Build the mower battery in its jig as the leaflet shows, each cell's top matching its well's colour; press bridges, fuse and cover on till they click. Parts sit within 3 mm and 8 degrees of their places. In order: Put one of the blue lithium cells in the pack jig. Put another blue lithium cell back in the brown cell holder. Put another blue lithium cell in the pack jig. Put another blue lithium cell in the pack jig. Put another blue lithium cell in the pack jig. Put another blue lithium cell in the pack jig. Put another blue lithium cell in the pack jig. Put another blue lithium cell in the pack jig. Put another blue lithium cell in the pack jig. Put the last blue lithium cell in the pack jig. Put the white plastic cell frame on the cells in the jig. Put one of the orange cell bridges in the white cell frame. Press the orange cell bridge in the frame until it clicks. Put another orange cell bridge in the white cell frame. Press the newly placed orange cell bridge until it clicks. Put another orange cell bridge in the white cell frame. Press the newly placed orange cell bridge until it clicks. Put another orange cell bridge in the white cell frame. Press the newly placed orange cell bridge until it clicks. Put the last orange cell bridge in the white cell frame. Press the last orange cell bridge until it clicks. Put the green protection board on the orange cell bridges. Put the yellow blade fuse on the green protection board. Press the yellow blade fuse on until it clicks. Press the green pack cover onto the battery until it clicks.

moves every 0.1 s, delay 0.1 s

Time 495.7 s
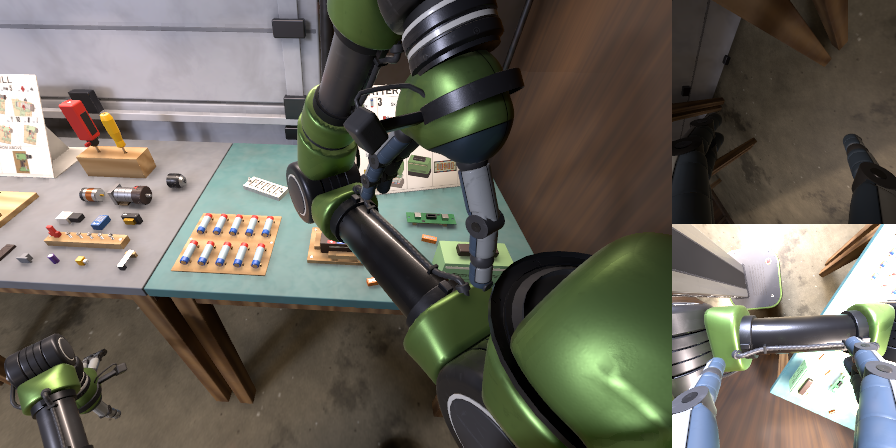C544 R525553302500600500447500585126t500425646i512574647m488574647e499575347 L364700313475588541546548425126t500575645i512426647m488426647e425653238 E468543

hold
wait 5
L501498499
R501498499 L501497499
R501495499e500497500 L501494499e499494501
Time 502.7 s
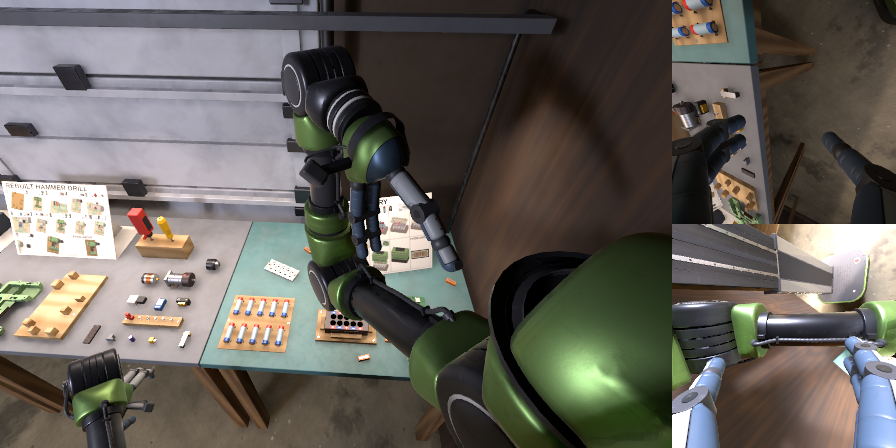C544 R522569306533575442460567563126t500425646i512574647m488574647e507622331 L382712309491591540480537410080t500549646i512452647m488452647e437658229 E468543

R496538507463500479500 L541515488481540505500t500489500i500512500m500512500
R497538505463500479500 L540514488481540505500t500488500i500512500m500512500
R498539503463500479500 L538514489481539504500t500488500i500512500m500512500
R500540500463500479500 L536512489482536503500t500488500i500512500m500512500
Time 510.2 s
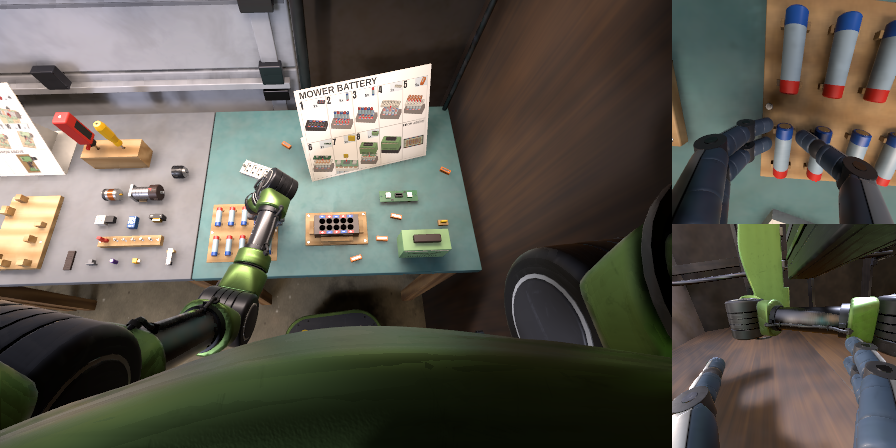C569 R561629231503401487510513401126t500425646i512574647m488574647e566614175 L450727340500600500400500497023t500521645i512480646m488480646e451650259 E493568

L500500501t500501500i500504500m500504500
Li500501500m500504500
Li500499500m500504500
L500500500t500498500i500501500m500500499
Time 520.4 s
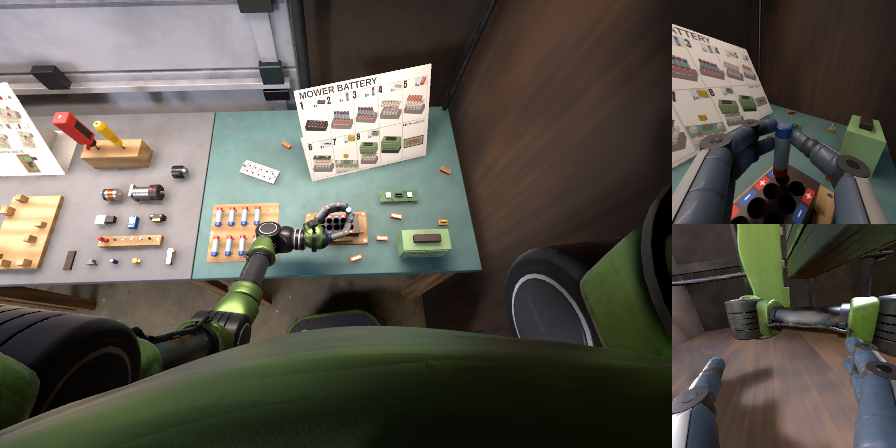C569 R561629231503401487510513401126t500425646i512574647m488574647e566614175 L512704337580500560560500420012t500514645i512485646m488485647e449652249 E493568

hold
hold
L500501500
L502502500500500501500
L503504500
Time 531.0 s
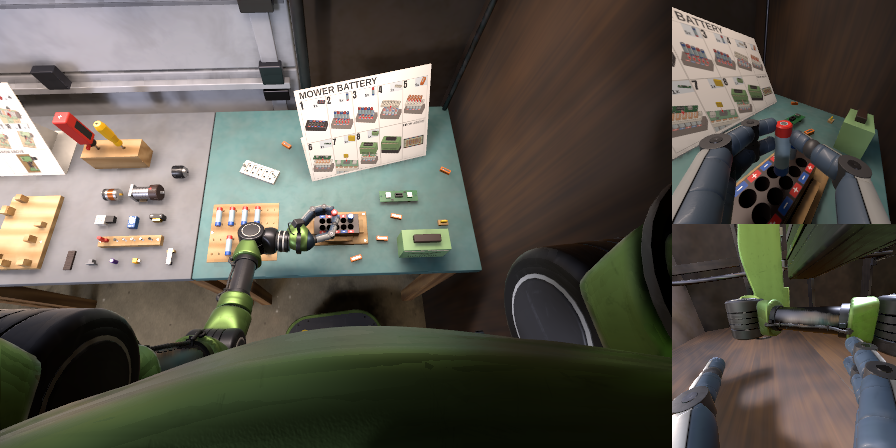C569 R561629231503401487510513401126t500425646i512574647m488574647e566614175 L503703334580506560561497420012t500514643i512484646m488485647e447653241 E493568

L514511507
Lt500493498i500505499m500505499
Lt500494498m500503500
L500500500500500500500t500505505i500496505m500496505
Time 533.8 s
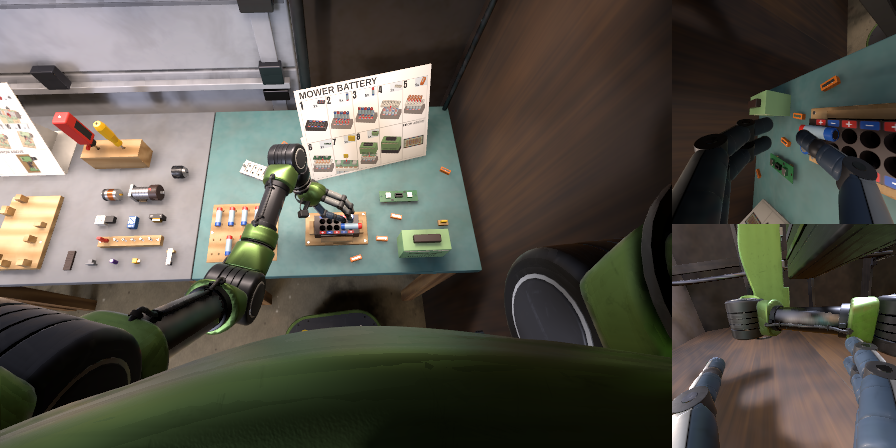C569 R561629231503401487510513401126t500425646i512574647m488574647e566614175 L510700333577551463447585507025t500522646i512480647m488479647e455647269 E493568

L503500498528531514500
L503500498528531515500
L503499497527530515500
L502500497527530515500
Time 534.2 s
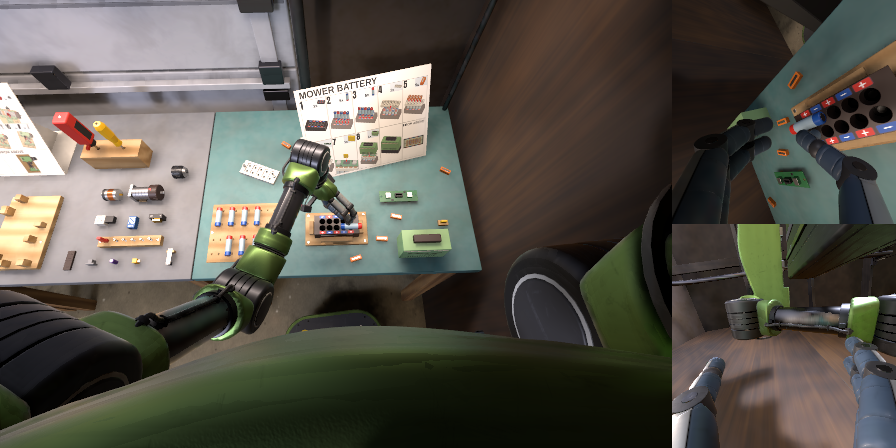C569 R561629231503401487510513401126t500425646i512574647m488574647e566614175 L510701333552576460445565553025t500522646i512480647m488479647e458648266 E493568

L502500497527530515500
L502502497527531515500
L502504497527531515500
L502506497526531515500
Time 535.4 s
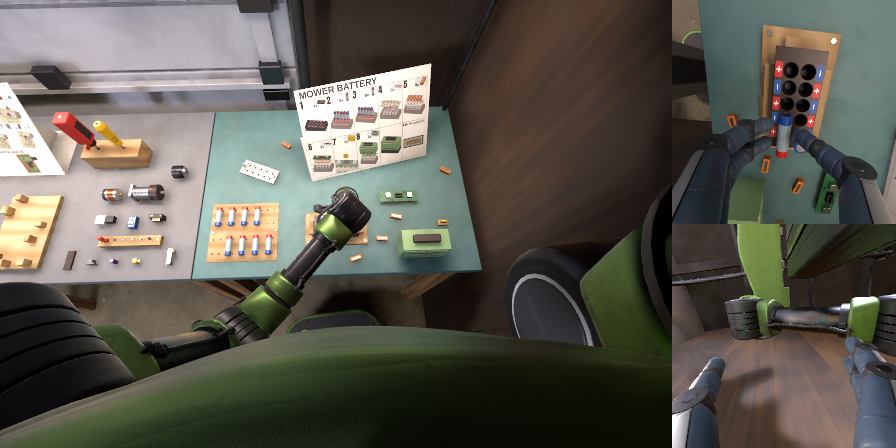C569 R561629231503401487510513401126t500425646i512574647m488574647e566614175 L510709332500600500496500600025t500522646i512480647m488479647e456652248 E493568

hold
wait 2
L499506500
L499513500500501500500
L498518500
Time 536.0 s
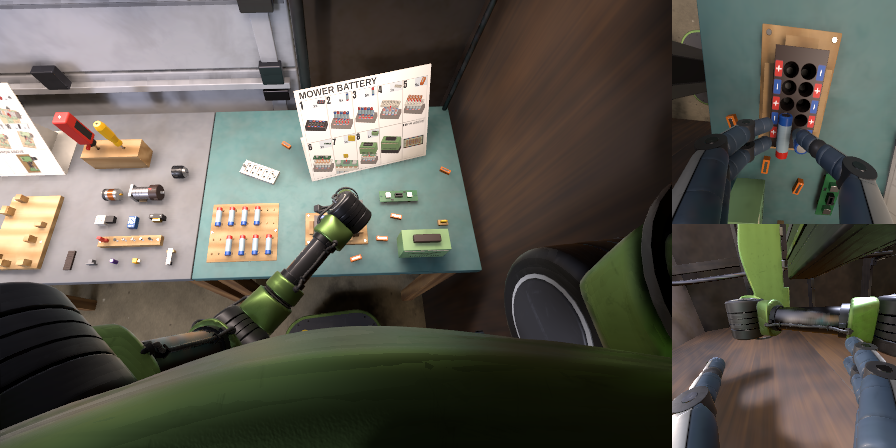C569 R561629231503401487510513401126t500425646i512574647m488574647e566614175 L510711332500600500496500600025t500522646i512480647m488479647e456652248 E493568

L499518500
L499516500
L500512500
L500508500
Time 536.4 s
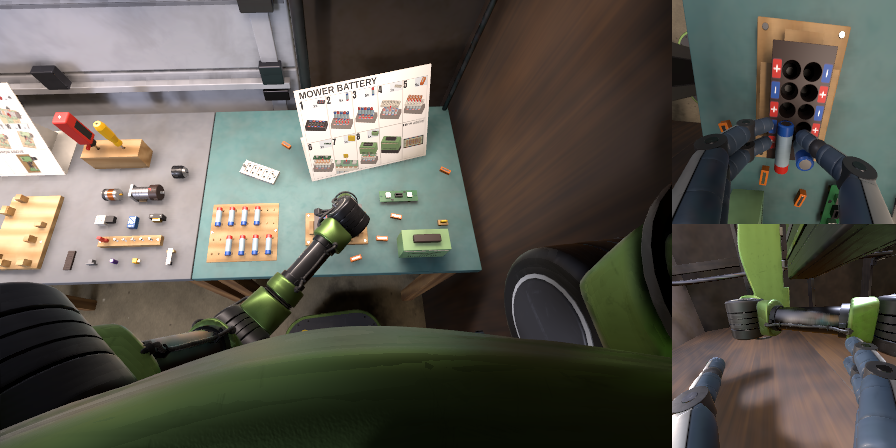C569 R561629231503401487510513401126t500425646i512574647m488574647e566614175 L510716332500600500497500600025t500522646i512480647m488479647e456652248 E493568

hold
hold
hold
Lt500495500i500504500m500506500
hold
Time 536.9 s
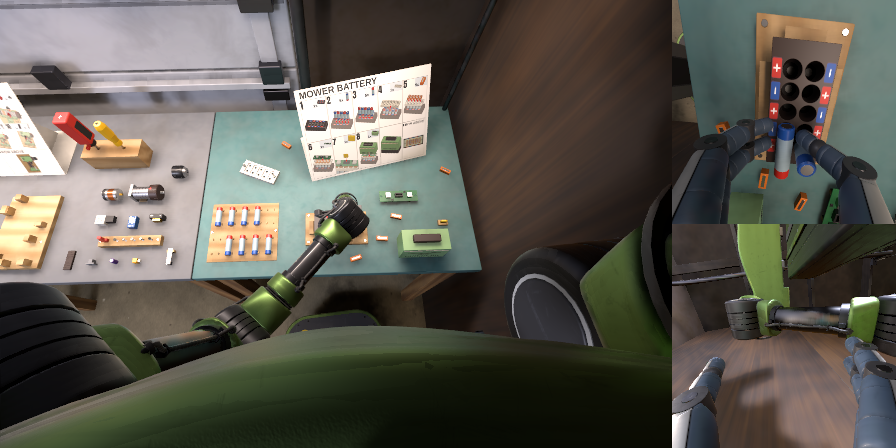C569 R561629231503401487510513401126t500425646i512574647m488574647e566614176 L510717332500600500497500600025t500522646i512480646m488479647e456652249 E493568

Lt500494500m500501500
L500501501t500494500i500504500m500500499
Lt500494500i500504500
Lt500497499i500502500m500505499
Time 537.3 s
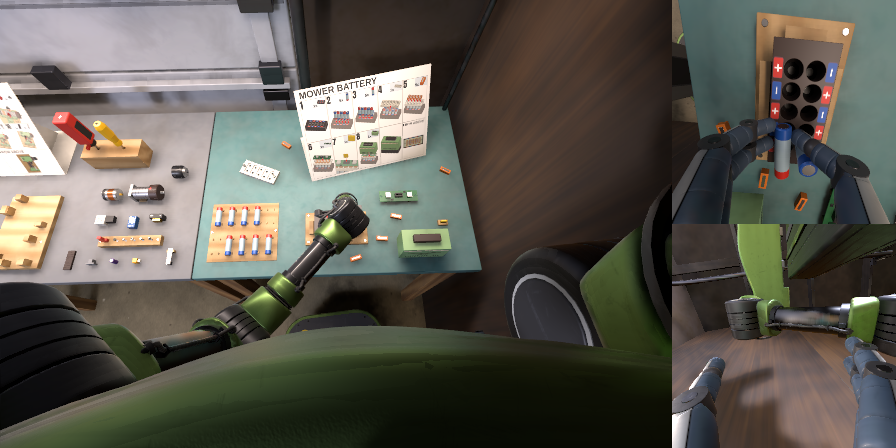C569 R561629231503401487510513401126t500425646i512574647m488574647e566614176 L510717332500600500497500600016t500515646i512483646m488481647e456652249 E493568

L500501500t500492496i500507498m500511497
Lt500486493i500512496m500516495
Lt500484492i500513495m500516494
L500499501
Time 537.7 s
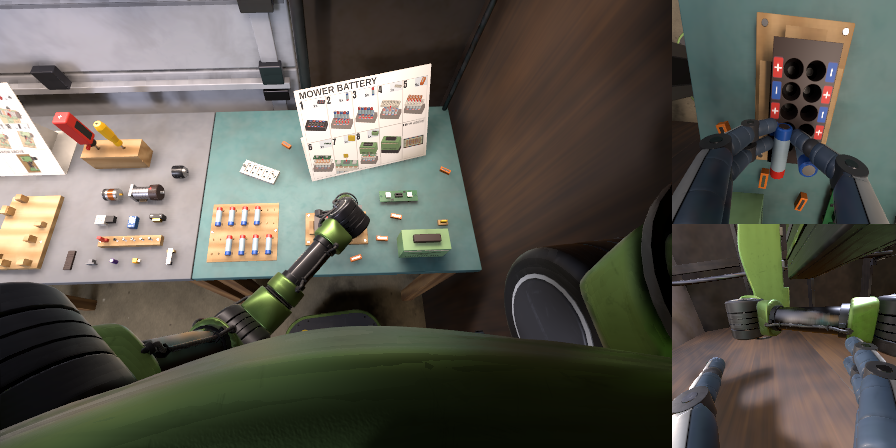C569 R561629231503401487510513401126t500425646i512574647m488574647e566614176 L510717332500600500497500600014t500515645i512485646m488481647e456652249 E493568

L500497500i500510496
L500495500
L500491500
L500487500
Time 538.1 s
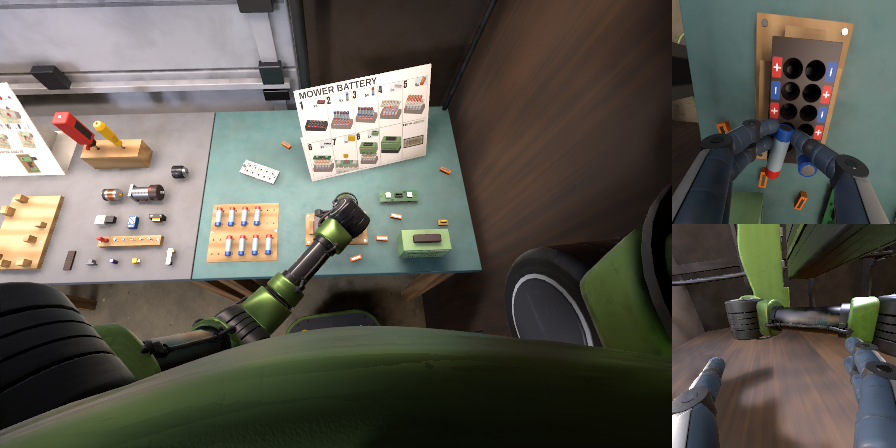C569 R561629231503401487510513401126t500425646i512574647m488574647e566614175 L510716332500600500497500600014t500514645i512486645m488481647e456652248 E493568

L499483500
L499480500
L499480500
L499481500
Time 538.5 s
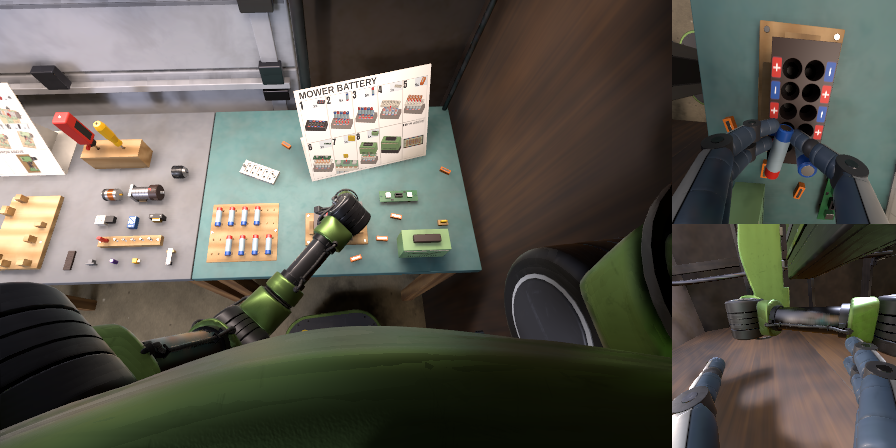C569 R561629231503401487510513401126t500425646i512574647m488574647e566614175 L510711332500600500497500600013t500514645i512487645m488481647e456652248 E493568

L500486500
L500490500
hold
hold
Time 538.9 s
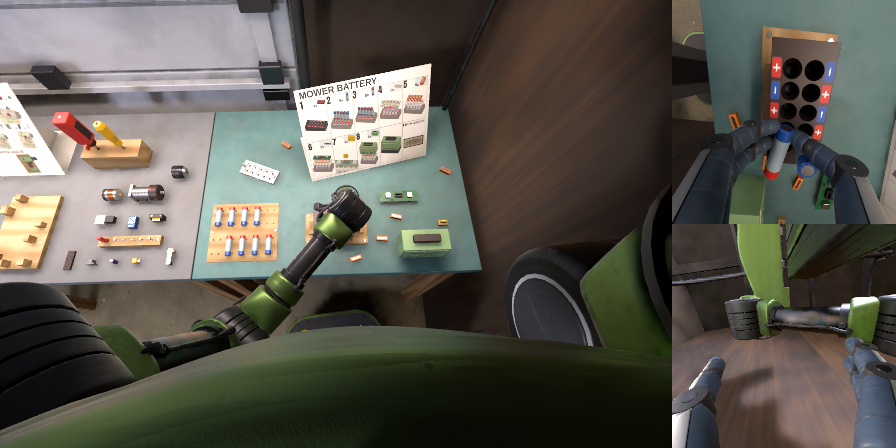C569 R561629231503401487510513401126t500425646i512574647m488574647e566614175 L511706332500600500497500600013t500514645i512487645m488481647e456652248 E493568

hold
hold
hold
hold
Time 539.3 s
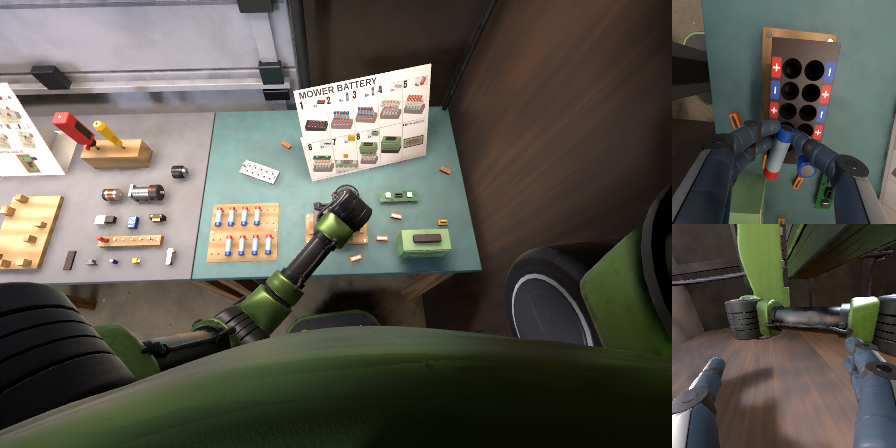C569 R561629231503401487510513401126t500425646i512574647m488574647e566614175 L511706332500600500497500600013t500514645i512488645m488480647e456652248 E493568

hold
hold
hold
hold
hold
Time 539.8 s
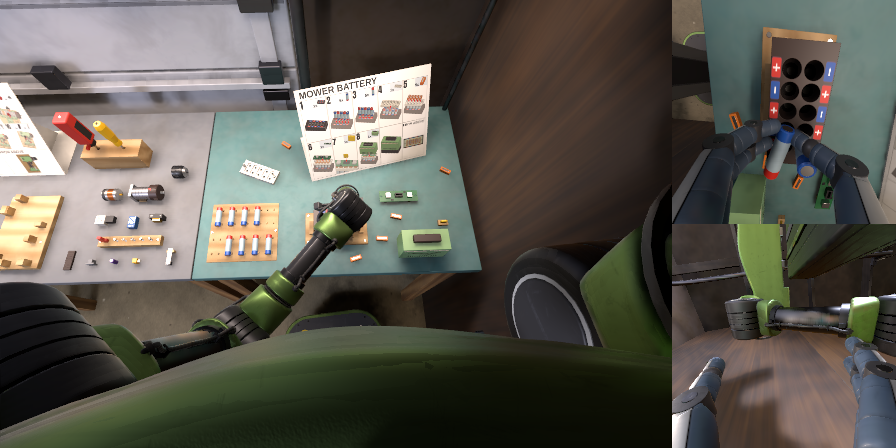C569 R561629231503401487510513401126t500425646i512574647m488574647e566614175 L511706332500600500497500600012t500514645i512488645m488480648e456652248 E493568

hold
hold
hold
hold
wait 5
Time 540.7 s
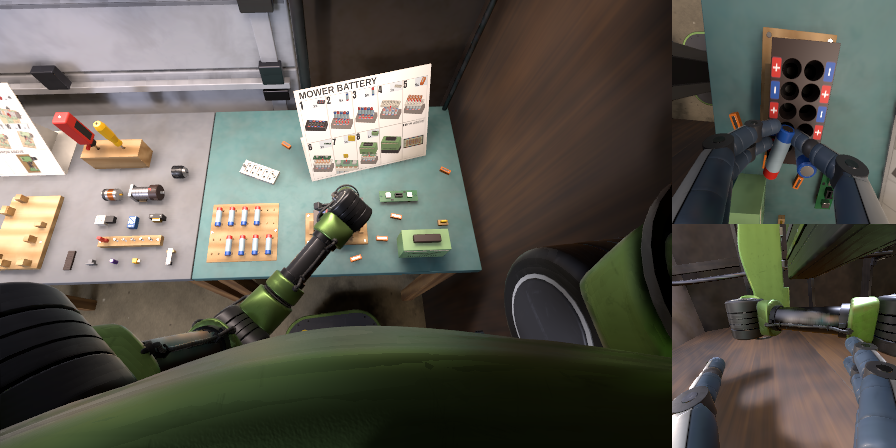C569 R561629231503401487510513401126t500425646i512574647m488574647e566614175 L511706332500600500497500600012t500514645i512488645m488480648e456652248 E493568

hold
hold
hold
hold
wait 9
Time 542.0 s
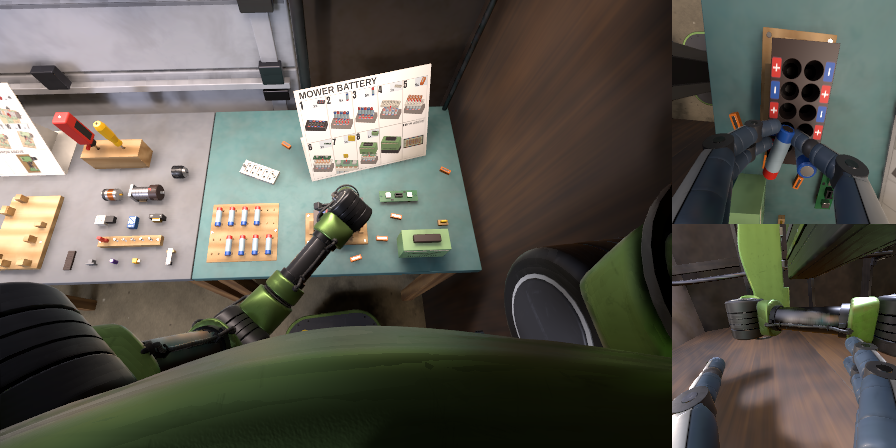C569 R561629231503401487510513401126t500425646i512574647m488574647e566614175 L511706332500600500497500600012t500514645i512488645m488480648e456652248 E493568

hold
hold
hold
hold
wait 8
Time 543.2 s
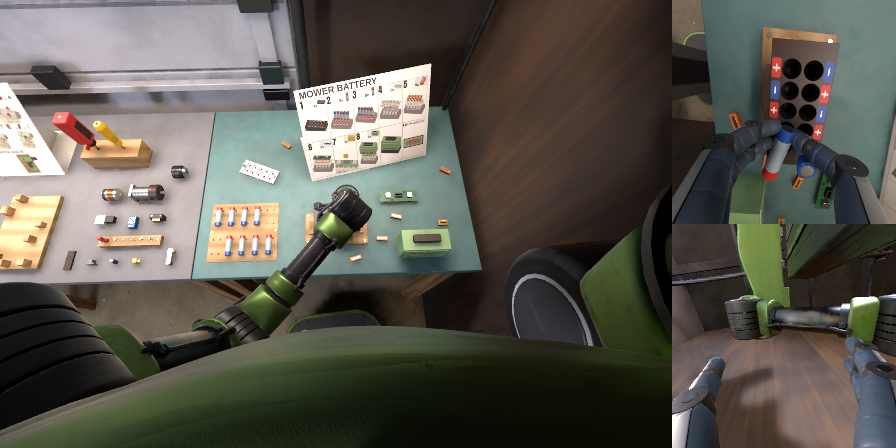C569 R561629231503401487510513401126t500425646i512574647m488574647e566614175 L511706332500600500497500600012t500514645i512489645m488480648e456652248 E493568

hold
hold
hold
hold
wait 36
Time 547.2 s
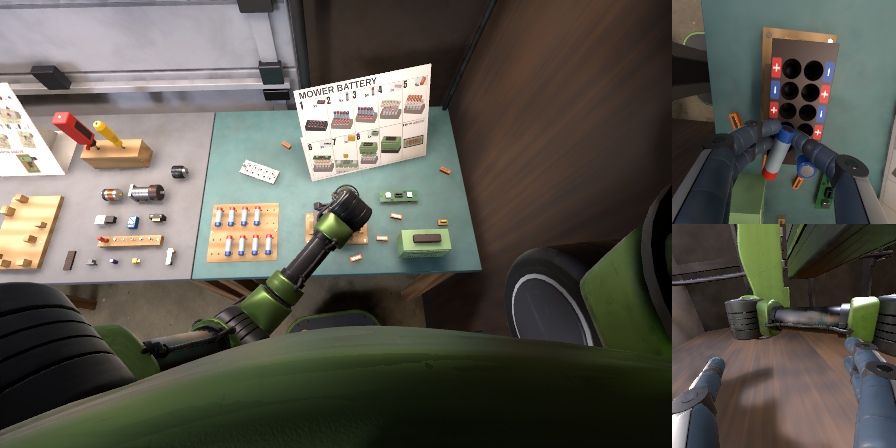C569 R561629231503401487510513401126t500425646i512574647m488574647e566614175 L511706332500600500497500600012t500514645i512489645m488480648e456652248 E493568

hold
Li500510496m500513495
hold
hold
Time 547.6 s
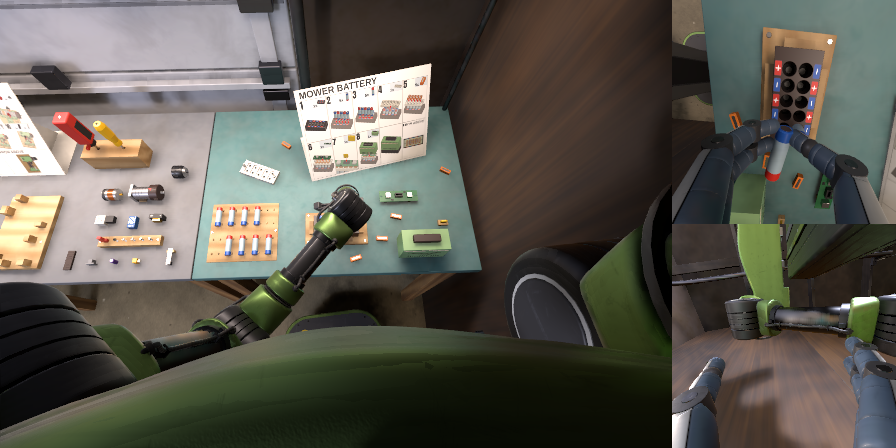C569 R561629231503401487510513401126t500425646i512574647m488574647e566614175 L511706332500600500497500600010t500512644i512487645m488483647e456652248 E493568

L499502500500500501500
L499505500
L499507500499501502500
L500508500499501502500
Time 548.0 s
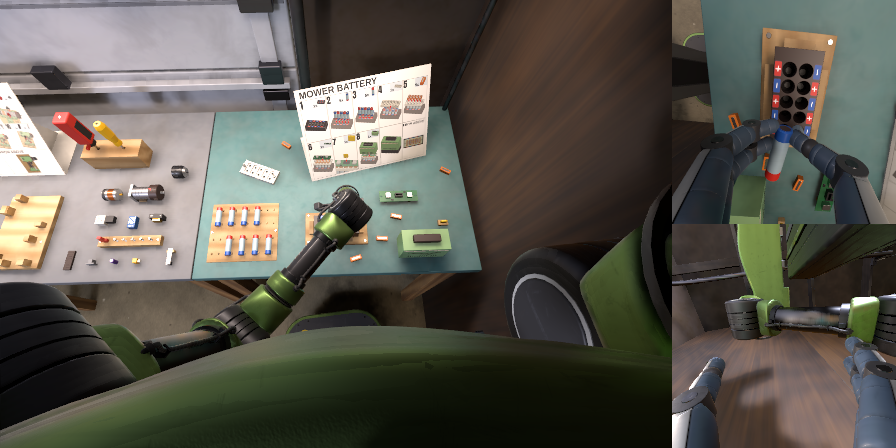C569 R561629231503401487510513401126t500425646i512574647m488574647e566614175 L510707332499600500497500600011t500513644i512486645m488483647e456652248 E493568

L500509500499501502500
L500509499499501502500i500513495m500514496
L500509499499501502500
L500509499498501502500
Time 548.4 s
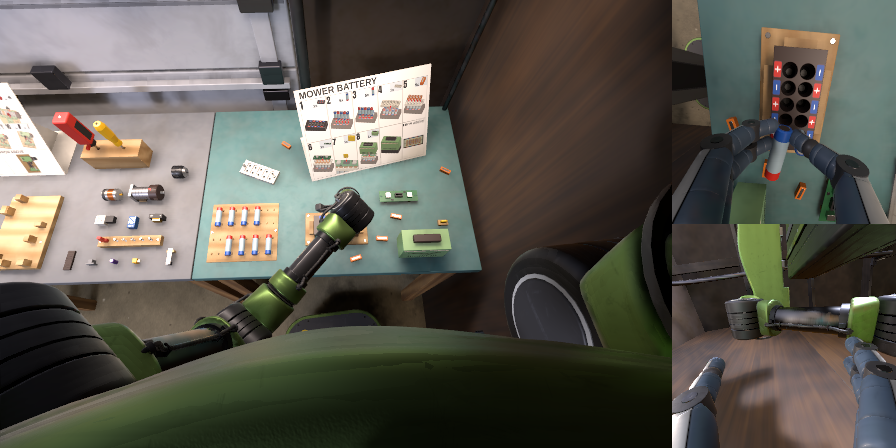C569 R561629231503401487510513401126t500425646i512574647m488574647e566614175 L510710332496600498498501600012t500513644i512486646m488482647e457652249 E493568

L499507500
hold
L499501500
hold
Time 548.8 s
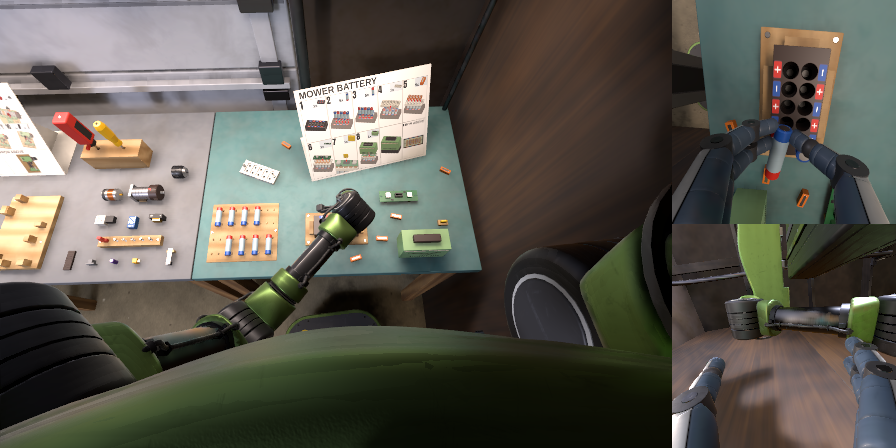C569 R561629231503401487510513401126t500425646i512574647m488574647e566614175 L510712332495600497499503600012t500513644i512486646m488482648e458651250 E493568

hold
L500489500
L499480500500498500500
L493476501500491499500
L485480502500482499500
L470488504500471499500
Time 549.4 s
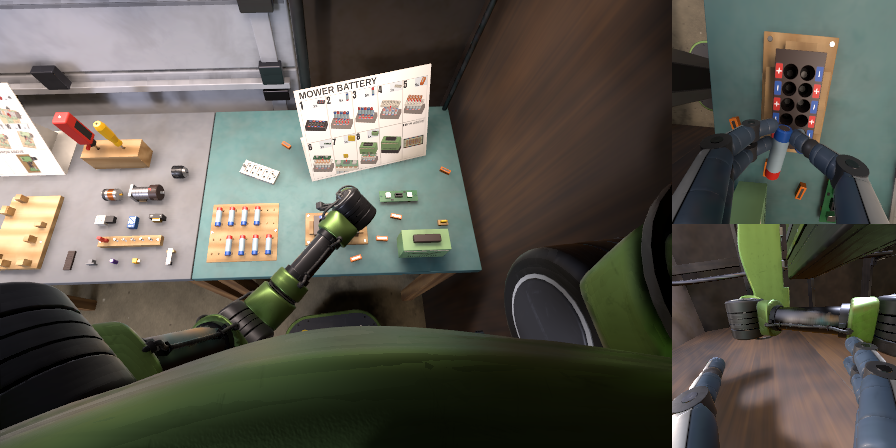C569 R561629231503401487510513401126t500425646i512574647m488574647e566614175 L510707332495600497496503600012t500513644i512486646m488482648e458651250 E493568

L457496507500462499500
L445504508500457500500
L439510509501455500500
L435513509501454501500
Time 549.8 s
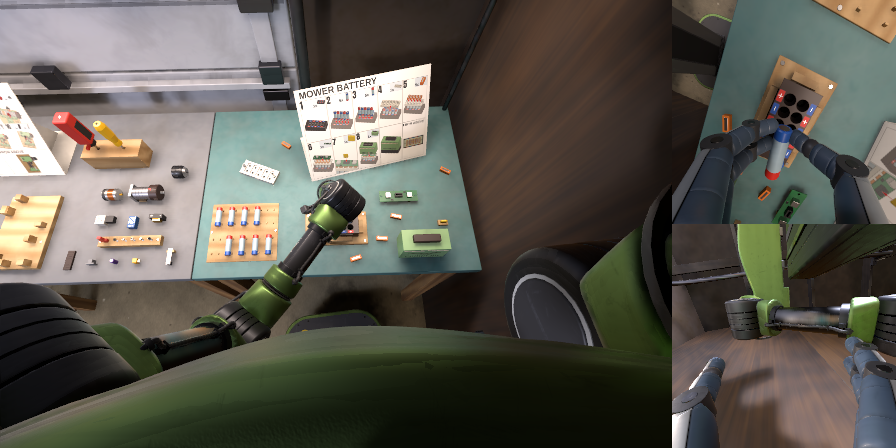C569 R561629231503401487510513401126t500425646i512574647m488574647e566614175 L498705334498600496458503591012t500513644i512486646m488482648e456652250 E493568

L434513509502454501500
L434513508502454501500
L435514508502454501500i500514494
L435515507502454502500
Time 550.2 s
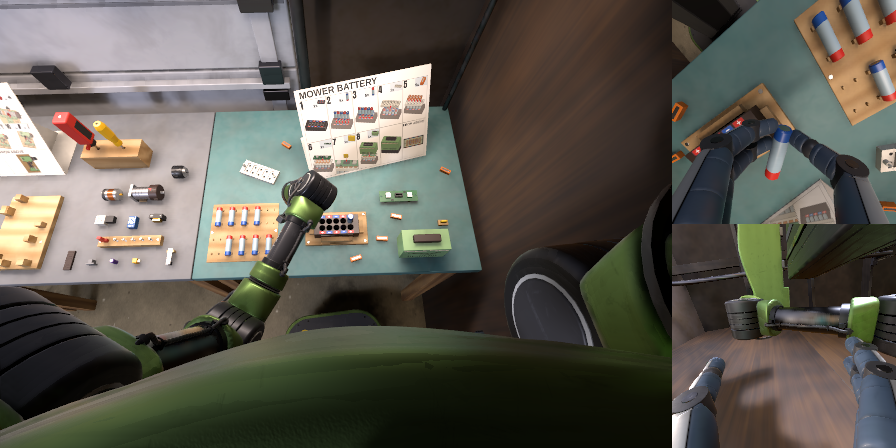C569 R561629231503401487510513401126t500425646i512574647m488574647e566614175 L476709337501600497417502556012t500513644i512486646m488482648e453652251 E493568

L438516507502455502500
L448517505502458502500
L460519504503462501500
L475520503502473501500
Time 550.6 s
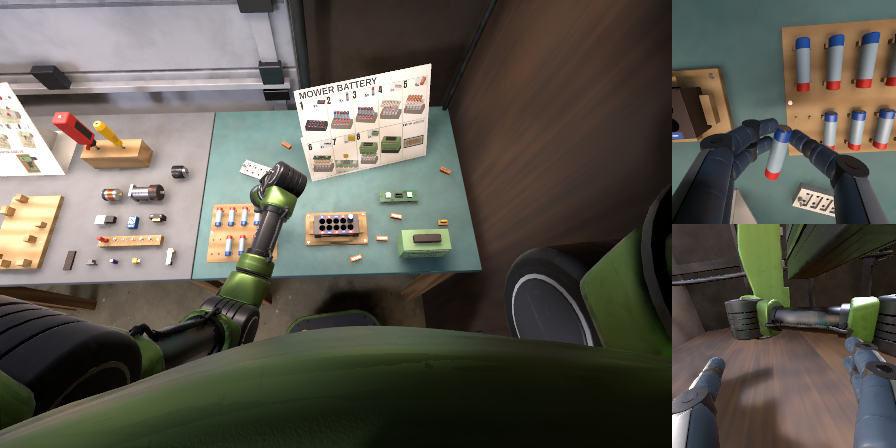C569 R561629231503401487510513401126t500425646i512574647m488574647e566614175 L455715339501600500400501506012t500513644i512486646m488482648e452651255 E493568

L487521501501484501500t500486495
L495515500
hold
hold
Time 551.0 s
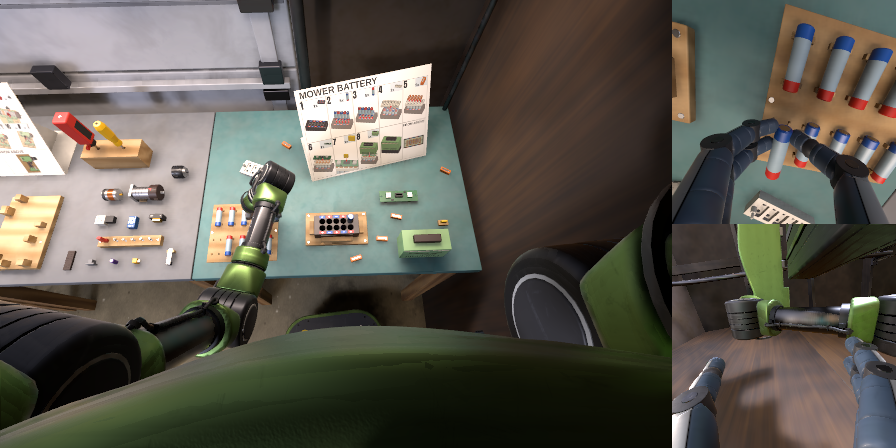C569 R561629231503401487510513401126t500425646i512574647m488574647e566614175 L449722340500600501402500481012t500514645i512486645m488483647e451650259 E493568

hold
hold
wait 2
L502504500
L503508500501501500500
